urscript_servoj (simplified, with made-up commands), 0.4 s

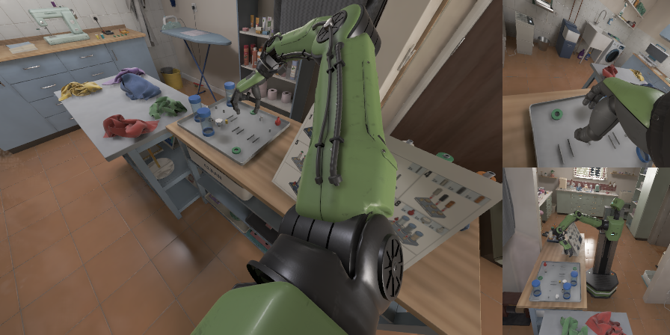R joints -40 125 57 68 94, 512 -500 174, -2 6 -100, 71 70 3, 52, tips 15 13 125, 24 80 125, 6 81 125, -10 40 66. Torso joints 581. Base. Head -49 48. Camera 102 -59 514, 44 -50 -75, -75 -66 0
servoj([-0.7067, 2.1743, 0.9959, 1.1871, 1.6369])
rq_move(117)
set_thumb([0.015, 0.013, 0.125])
set_index([0.024, 0.080, 0.125])
set_middle([0.006, 0.081, 0.125])
set_ring([-0.010, 0.040, 0.066])
set_torso([0.581])
set_base([0.000, 0.000, 0.0000])
set_head([-0.8503, 0.8446])

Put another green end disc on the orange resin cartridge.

servoj([-0.7380, 2.1632, 1.2822, 0.8576, 1.5986])
set_index([0.024, 0.079, 0.125])
set_middle([0.006, 0.080, 0.125])
set_base([0.000, 0.000, 0.0004])
set_head([-0.8491, 0.8446])
